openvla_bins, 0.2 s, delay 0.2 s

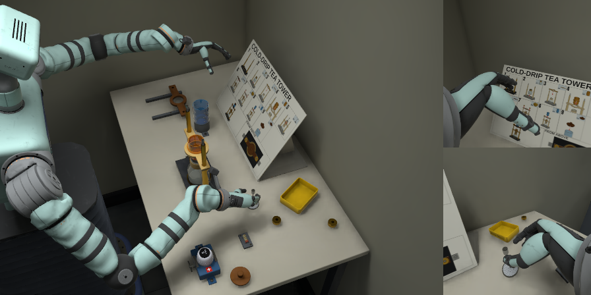R 91 144 1431, 35 -11 93, 90 32 -30, 19, tips 13 16 104, 13 58 105, 5 37 63. L -7 -282 1554, 64 74 19, -56 62 -54, 81, tips 13 11 103, 18 -89 104, 3 -89 105. Base. Camera 2012, -1 -67 -75

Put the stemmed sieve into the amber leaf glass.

130 128 132 128 128 128 29 128 128 128 127 128 128 128 128 129 128 128 128 128 128 128 255 128 128 128 128 128 128 128 128 128 128 128 128
